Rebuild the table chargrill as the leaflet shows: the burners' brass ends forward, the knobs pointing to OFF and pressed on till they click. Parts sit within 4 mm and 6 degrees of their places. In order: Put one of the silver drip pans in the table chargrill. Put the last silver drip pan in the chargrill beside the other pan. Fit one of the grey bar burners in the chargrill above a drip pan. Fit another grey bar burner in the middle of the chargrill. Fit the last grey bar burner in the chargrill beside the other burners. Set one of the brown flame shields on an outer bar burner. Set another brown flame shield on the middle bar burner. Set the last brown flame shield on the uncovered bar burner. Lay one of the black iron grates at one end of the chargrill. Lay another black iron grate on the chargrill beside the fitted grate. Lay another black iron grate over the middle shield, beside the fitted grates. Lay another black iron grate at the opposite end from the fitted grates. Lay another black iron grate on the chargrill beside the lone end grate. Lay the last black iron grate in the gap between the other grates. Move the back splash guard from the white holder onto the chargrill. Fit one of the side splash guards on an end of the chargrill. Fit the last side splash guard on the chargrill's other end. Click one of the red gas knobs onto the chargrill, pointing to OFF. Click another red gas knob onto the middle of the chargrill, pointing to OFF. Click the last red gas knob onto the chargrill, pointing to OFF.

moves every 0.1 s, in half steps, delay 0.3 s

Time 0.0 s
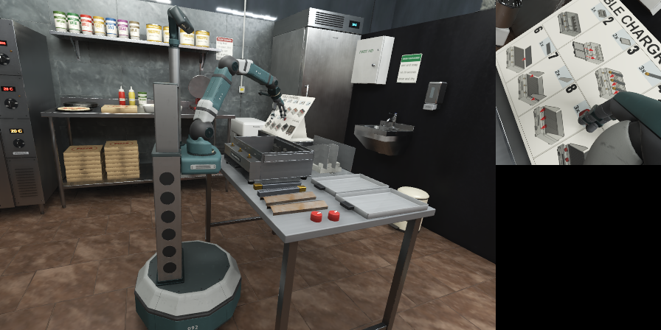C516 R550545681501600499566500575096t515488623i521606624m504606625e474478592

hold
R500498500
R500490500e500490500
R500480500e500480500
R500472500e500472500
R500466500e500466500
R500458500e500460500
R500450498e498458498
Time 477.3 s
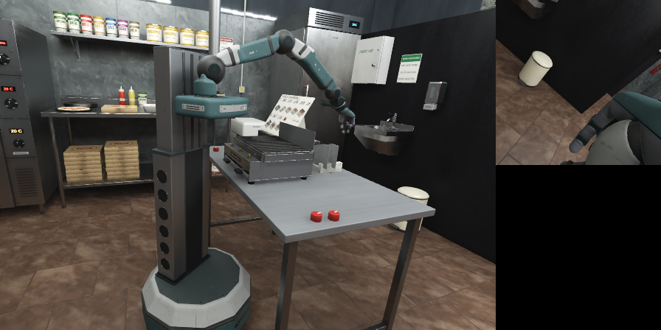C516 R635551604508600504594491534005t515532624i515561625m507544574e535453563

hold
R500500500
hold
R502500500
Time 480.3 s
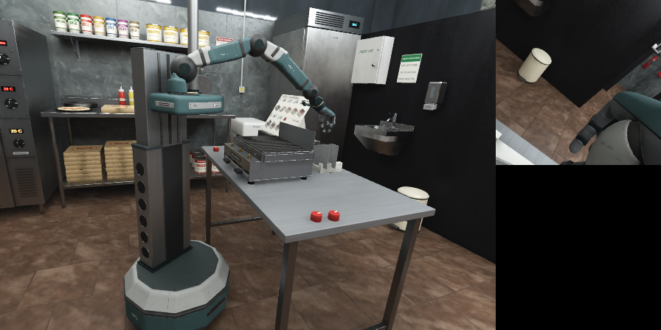C516 R609551609510599503596490528005t515532624i515561625m507544574e506455575

R503536494
R502540496
R500534498
R500520500
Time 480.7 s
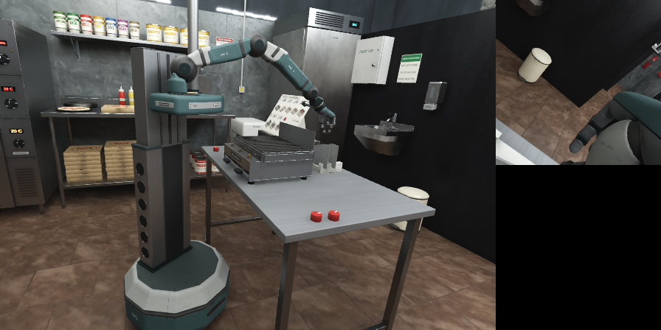C516 R609553609510599503596490527005t515532624i515561625m507544574e506456575

hold
hold
hold
R500518500
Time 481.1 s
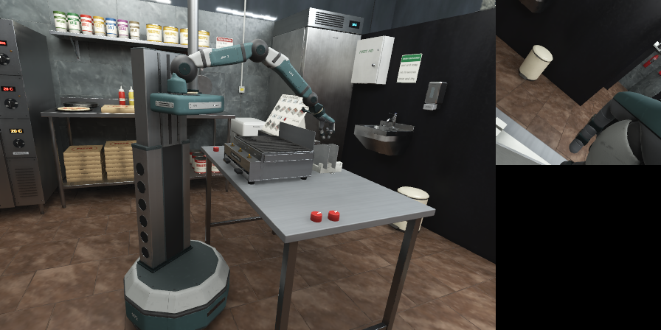C516 R610560608510600503596490527005t515532624i515561625m507544574e508461576

R500536500
R500550500
R500550500
R498544498
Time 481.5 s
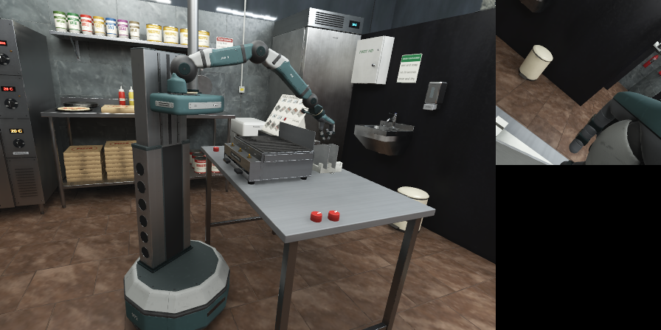C516 R610563609510599503596490527005t515532624i515561625m507544574e508462576

R498530498
R500516500
R500506500
hold
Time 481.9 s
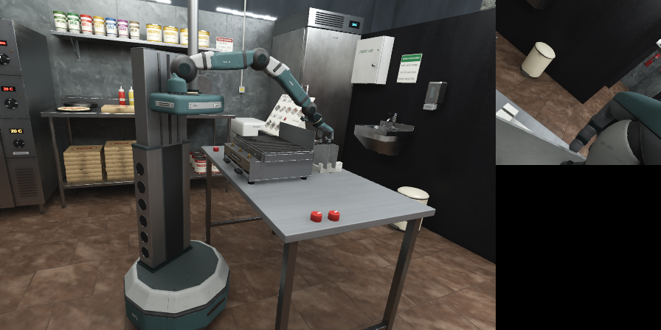C516 R610573608510600503596490527005t515532624i515561625m507544574e510470576

Rt500504500i500496500
hold
Ri501495500
Rt500503500i501495500
Rt500503500i501495500
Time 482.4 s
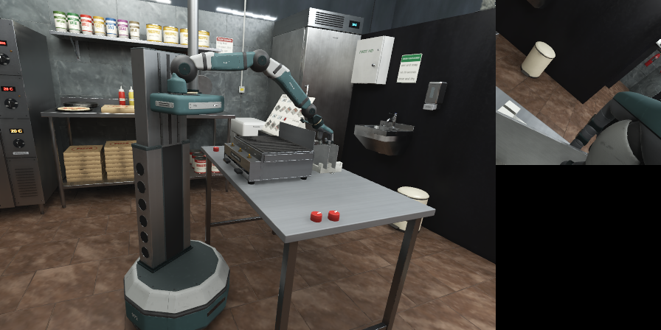C516 R610574608510599503596490527004t515533624i515561625m507544574e510472576

Rt500503500i501495500
Rt500504501i500496500
Rt500502499i500496498
Rt501510496i502488495m500500498
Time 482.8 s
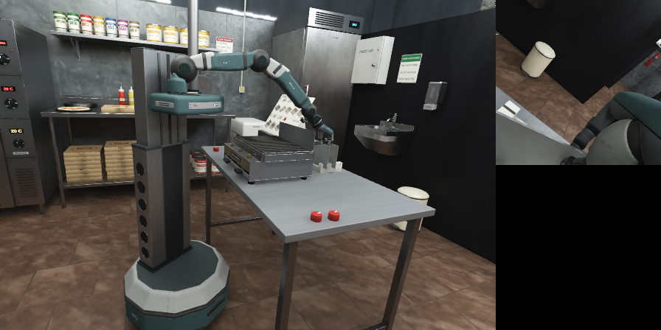C516 R610574608510599503596490527000t515537624i517555626m507544574e510472576

Rt502519491i503482491m500500497
Rt503524490i504483491m500500497
Rt503526490i503481491m500500497
Ri502478490m500500497
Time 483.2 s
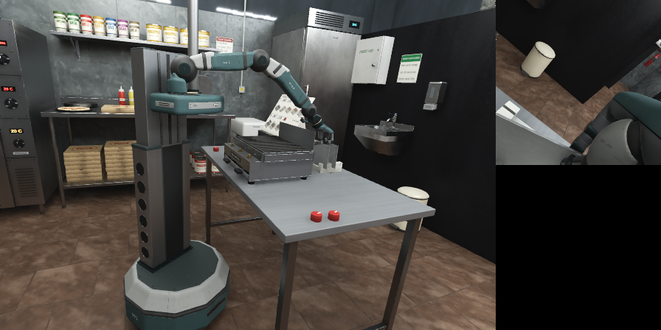C516 R610574608510599503596490527000t515537625i517550625m507544573e510472576

Rt503523491i504477490m500500497
hold
Ri504476489m500500497
hold
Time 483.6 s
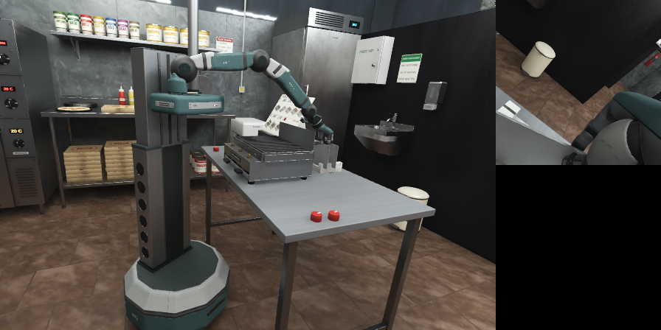C516 R610574608510599503596490527000t515540624i517552626m507544569e510472576

R500496500
R500478500i504478490m500500497
R500452500
R500424500
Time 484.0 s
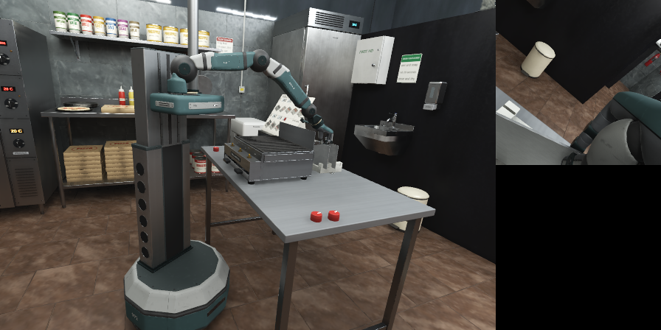C516 R610574608510599503596490527000t515539624i517551625m507544566e510472576

R498404500
R498394500
R500392500
R500392500t505524490m500501500
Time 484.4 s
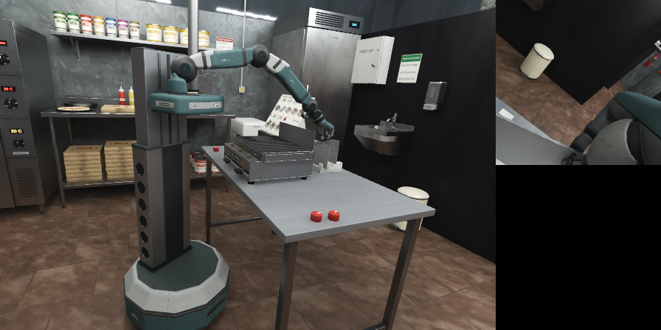C516 R610565608510599503596490527000t515539624i517551625m507544563e509465576

R500392500
R498400500
R498414500
R500434500
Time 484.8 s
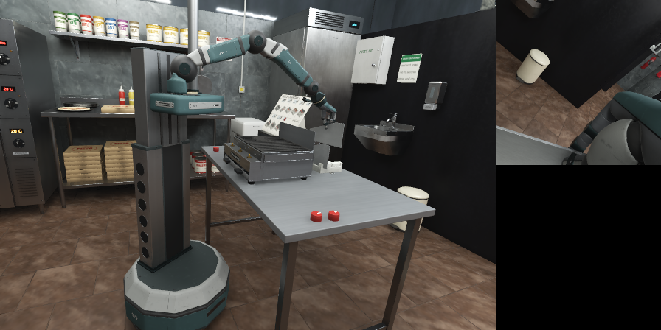C516 R610543609510599503596490527000t514539624i517550625m507544563e504451574

R500452500
R500474498
hold
hold
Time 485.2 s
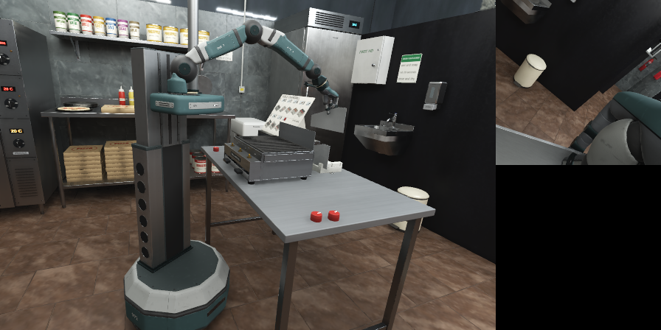C516 R610525609510599503596490527000t514539624i517550625m507545563e500442573

hold
B499500499
R498496500 B494500490
B485500473
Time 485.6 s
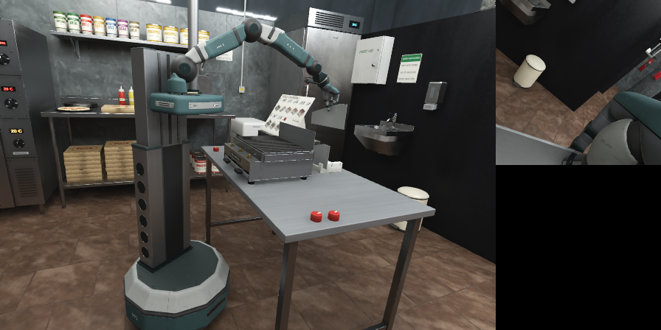C516 R610522608510599503596490527000t514539624i517550625m507545563e499441573

R496494498 B476501453
R496494498 B469502439
R498496496t506525489i504479490 B467502435
B469502441
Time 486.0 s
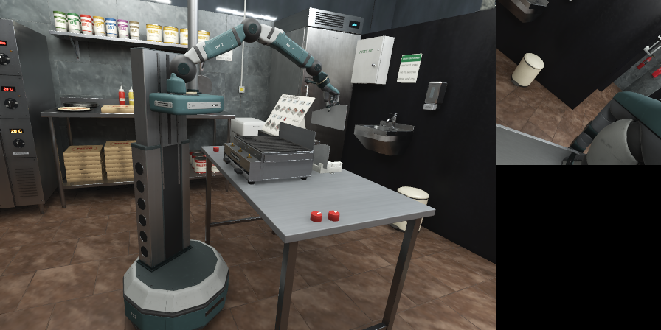C516 R609523605510600502596490525000t514539624i517550625m507545563e497441572

B475502451
B483501468
R500498500 B494501486
R502498504 B504501492
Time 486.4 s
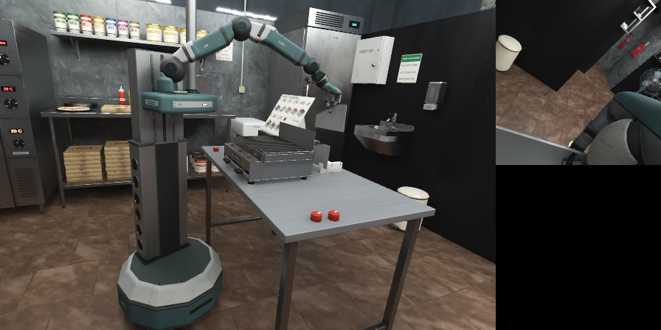C516 R603522579510599501599490507000t514539624i517551625m507545563e487441566

B513501487
R500498496 B521500476
R499498492 B528500464
B535499455
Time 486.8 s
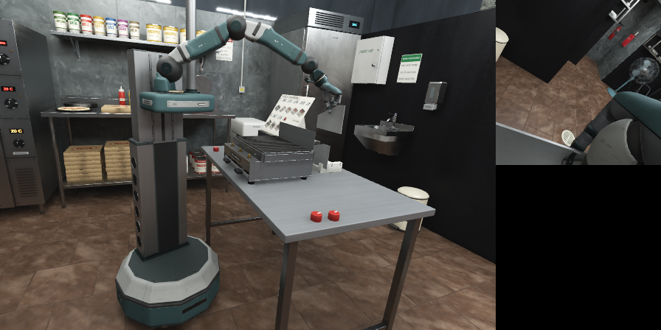C516 R600522569510599500599490501000t515540624i517551625m507545563e484441564

B542499446
R498496496 B547498439
R498496496 B552497432
B556497427
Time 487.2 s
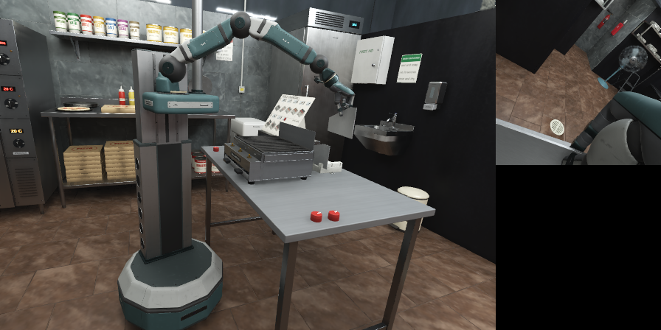C516 R606522539510599499599490491000t515540624i517551625m507545563e490441546

R498496498 B559496424
B561496420
B562496419
B563496419
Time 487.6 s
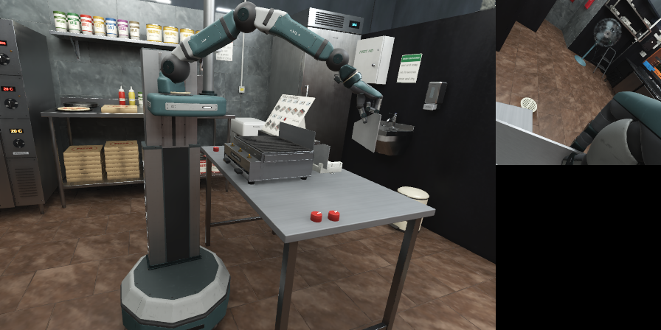C516 R608522481510599497595490471000t515540624i517551625m507545563e495441511

B561496420
B559496423
B556496427
B552496432
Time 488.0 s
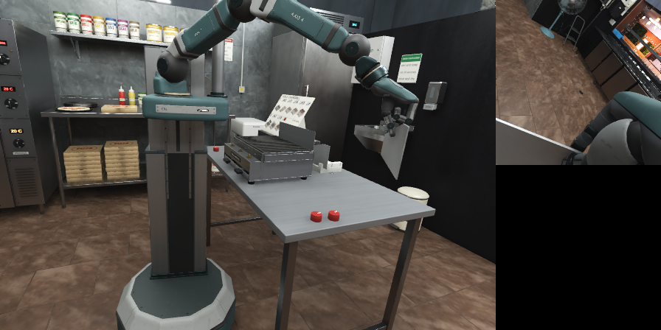C516 R594522413508600495586490449000t515540624i517551625m507545563e492441469

B548497439
B542497448
B535498456
R499494506 B528498464
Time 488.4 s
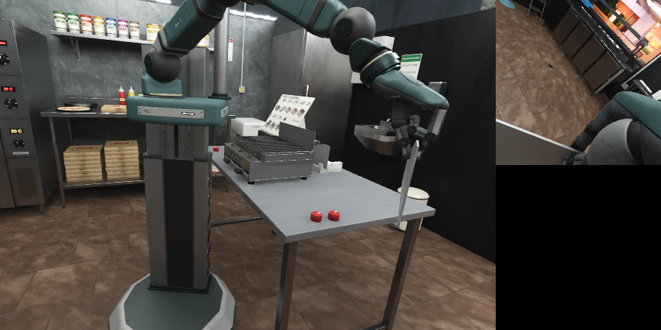C516 R567522354507600493572490432000t515540624i517551625m507545563e480441432

B521499475
B513499485
R502496504t507524490i504479491 B506499494
R502496504
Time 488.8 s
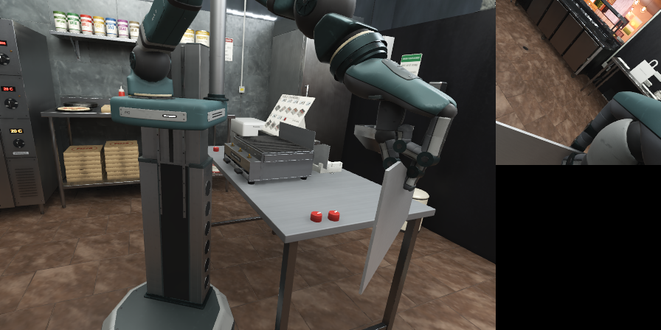C516 R544522320506600492562490422000t515540624i517551625m507545563e469441409

hold
hold
hold
hold
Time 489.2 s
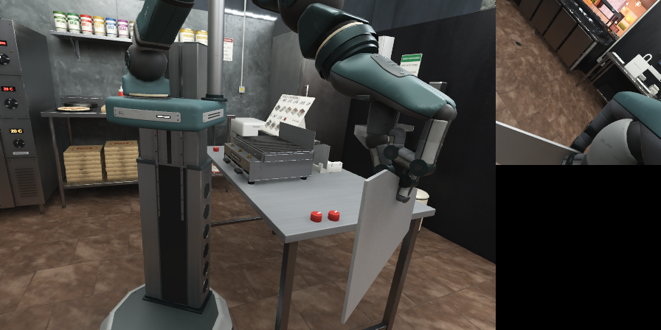C516 R539522314506600492560490421000t515539624i517551625m507545563e466441405

hold
B500500500
B502500503
B506500507
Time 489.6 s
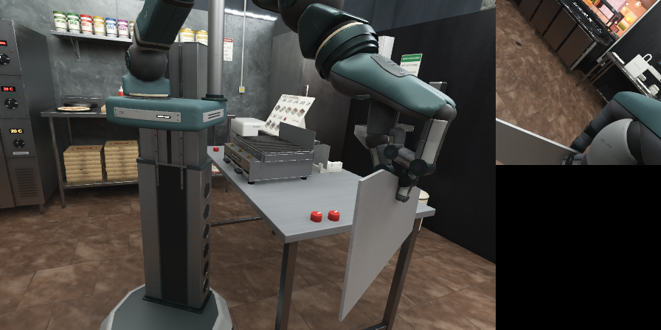C516 R539522314506599492560490421000t515539625i517551625m507545563e466441405

B510500513
B514500520
B517500526
R502496502 B521501531
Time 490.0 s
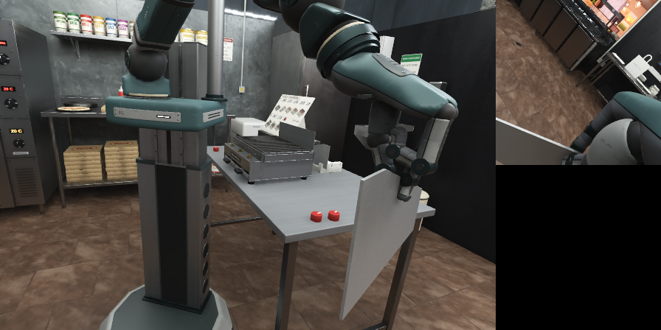C516 R540522314506599492560490421000t515539625i517551625m507545563e466441404

B526501536
B530501540
B533502545
B536502550
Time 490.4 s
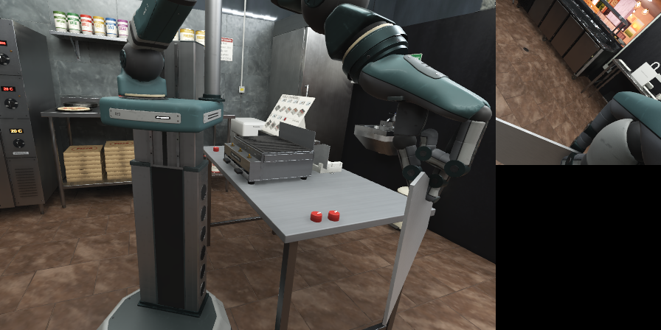C516 R549522315507599492566490425000t515539625i517551625m507545563e470441400

B540502553
R500498500 B543503557
B547503562
B549503563
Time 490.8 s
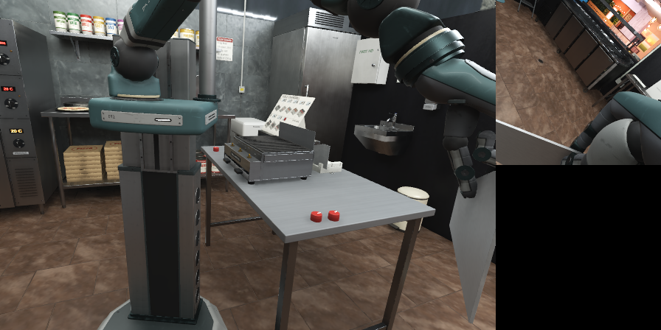C516 R566522318508599493575490434000t515539625i517551625m507545563e477441392

B551504567
R500496502 B554504571
B556504572
B559505574
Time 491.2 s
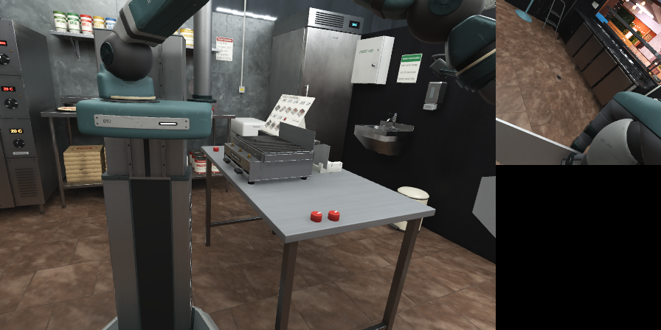C516 R589522326509599495585490448000t515539625i517551625m507545563e488441383

B561505577
B563505579
R500498500t507525489i504480491 B563505581
B565506583
